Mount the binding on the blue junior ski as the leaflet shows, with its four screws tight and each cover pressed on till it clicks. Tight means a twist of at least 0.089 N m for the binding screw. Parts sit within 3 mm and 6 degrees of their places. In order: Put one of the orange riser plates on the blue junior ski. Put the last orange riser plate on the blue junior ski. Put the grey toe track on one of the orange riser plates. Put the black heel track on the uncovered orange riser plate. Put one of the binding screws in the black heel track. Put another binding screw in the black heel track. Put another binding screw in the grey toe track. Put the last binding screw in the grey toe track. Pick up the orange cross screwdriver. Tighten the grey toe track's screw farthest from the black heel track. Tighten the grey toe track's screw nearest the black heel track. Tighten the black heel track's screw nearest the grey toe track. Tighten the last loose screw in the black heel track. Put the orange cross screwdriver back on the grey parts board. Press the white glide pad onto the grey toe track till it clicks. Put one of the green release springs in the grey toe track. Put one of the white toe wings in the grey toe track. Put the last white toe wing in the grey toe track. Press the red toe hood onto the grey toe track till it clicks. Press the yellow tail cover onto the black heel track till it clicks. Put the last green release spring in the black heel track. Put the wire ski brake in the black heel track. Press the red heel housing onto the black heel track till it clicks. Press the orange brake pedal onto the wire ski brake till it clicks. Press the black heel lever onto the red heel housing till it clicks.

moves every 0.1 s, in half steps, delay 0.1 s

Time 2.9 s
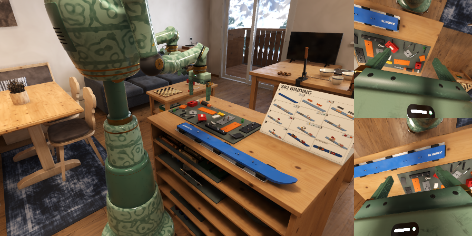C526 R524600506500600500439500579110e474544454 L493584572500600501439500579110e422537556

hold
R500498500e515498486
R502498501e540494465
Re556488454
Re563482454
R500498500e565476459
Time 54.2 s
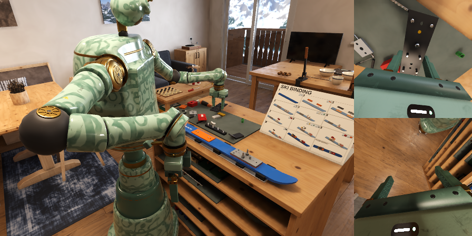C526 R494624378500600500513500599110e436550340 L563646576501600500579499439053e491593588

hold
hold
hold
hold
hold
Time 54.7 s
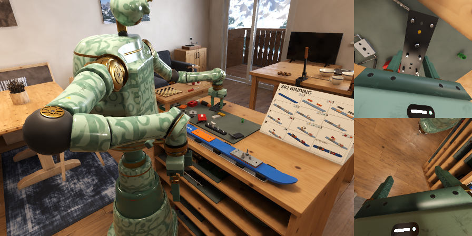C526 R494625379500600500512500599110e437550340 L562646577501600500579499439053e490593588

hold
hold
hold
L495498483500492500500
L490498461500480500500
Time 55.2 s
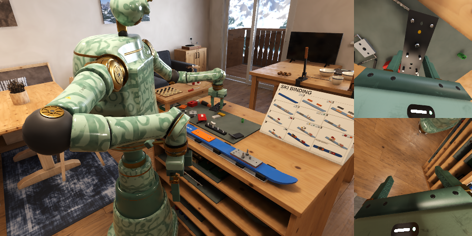C526 R494625379500600500512500599110e437550340 L562646577501600500579499439053e490593588

L484500438500466500500
L478500416500456502500
L475500403500450502500
L476500399500448500500e506524469
L474500397500446500500e510526461
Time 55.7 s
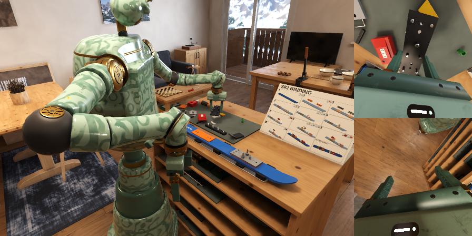C526 R494625378500600500512500599110e437550340 L558646559501600500595499469053e490597585

L474500397500446502500e514522460
L476500397500446502500e519518457
L476500397500446502500e520518453
L474500397500444500500e519518449
L474500397500444500500e517518444
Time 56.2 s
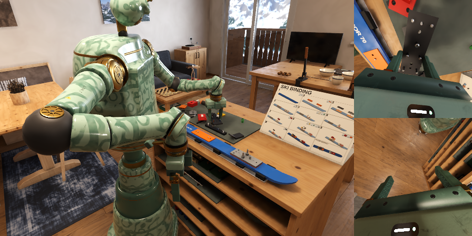C526 R494625378500600500512500599110e437550340 L551646530500600501598500519053e494603573

L475502401498448500500e516516442
L477506412498454500500e513514446
L484516440500468500500e503516458
L492526470500484500500
L496520491
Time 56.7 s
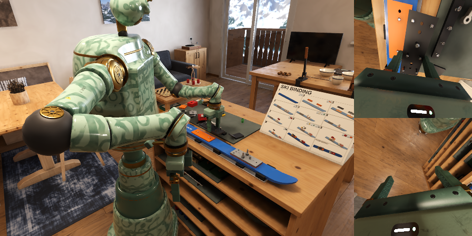C526 R494625378500600500512500599110e437550340 L545648506501600501581499559053e497607559

L498506500
hold
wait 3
L500498502
hold
L500498502
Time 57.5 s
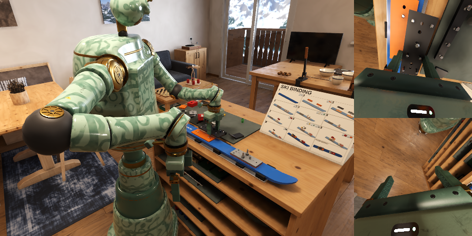C526 R494625378500600500512500599110e437550340 L545651505500600500579500561053e496608558

hold
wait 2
L486502497
L475502495500498500500
L465502493
L459504492
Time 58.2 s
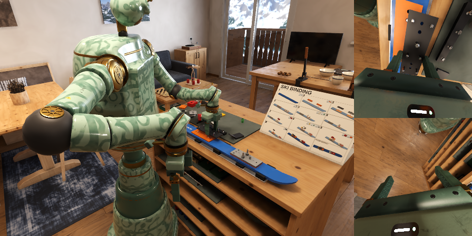C526 R494625378500600500512500599110e437550340 L541651504501600500579499562053e495609558

L465506493
L475506495
L486504497
L494500499
hold
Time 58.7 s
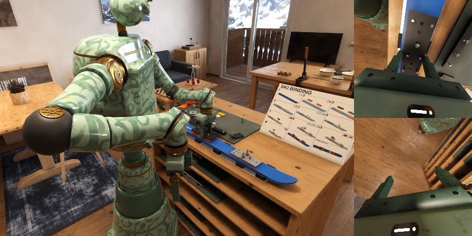C526 R494625378500600500512500599110e437550340 L534652503500600500579499562053e491610560

hold
L500500500
L500504500
L500508500
L500508500
L500508500
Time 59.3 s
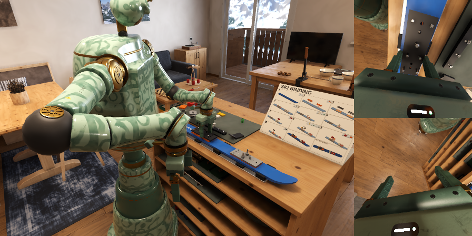C526 R494625378500600500512500599110e437550340 L534654503500600500579500562053e491611560

L498510500
L500512502
hold
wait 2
L500502500
L500500500500500500510
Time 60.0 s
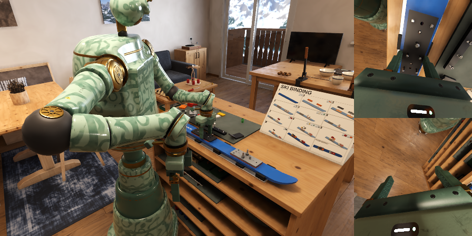C526 R494625378500600500512500599110e437550340 L534655503501600500579499562053e490611560

L498500500500500500509
hold
hold
L500498500
L500492500
L500486500
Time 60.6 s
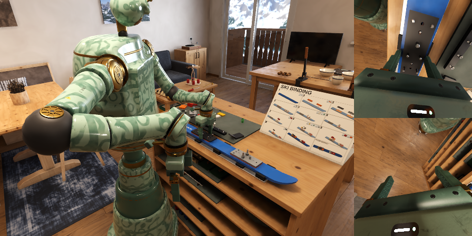C526 R494625378500600500512500599110e437550340 L534655503501600500579499562062e490611560

L500478502
L500472502e508494502
L502468502500500502500e510492502
L504468509
L511476535
